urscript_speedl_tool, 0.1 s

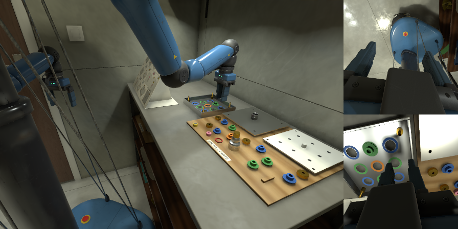R 248 296 768, 0 100 0, 38 0 -93, 30. L -527 331 751, 0 100 0, 100 0 -9, 94. Base. Camera 377, 1 46 89, 100 -1 0

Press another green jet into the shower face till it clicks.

speedl(in_tool([-0.076, 0.199, -0.003, 0.00, 0.00, 0.00]), a=5) # right
rq_move(174) # right
speedl(in_tool([0.000, 0.000, 0.000, 0.00, 0.00, 0.00]), a=5) # left
rq_move(0) # left
set_base([0.000, 0.000, 0.00])
